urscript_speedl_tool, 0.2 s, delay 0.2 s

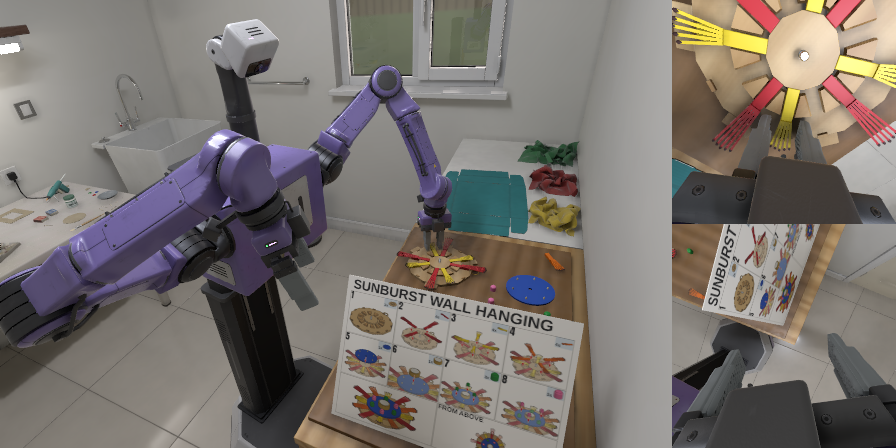R -83 386 478, 31 95 3, 11 0 -99, 94. L 250 750 1054, 0 100 0, -100 0 -9, 30. Base. Camera 791, -5 52 85, 100 9 0

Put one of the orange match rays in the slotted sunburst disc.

speedl(in_tool([0.000, 0.000, 0.000, 0.00, 0.00, 0.00]), a=5) # right
rq_move(0) # right
speedl(in_tool([0.135, 0.119, -0.019, 0.03, -0.02, 0.35]), a=5) # left
rq_move(174) # left
set_base([0.000, 0.000, 0.00])
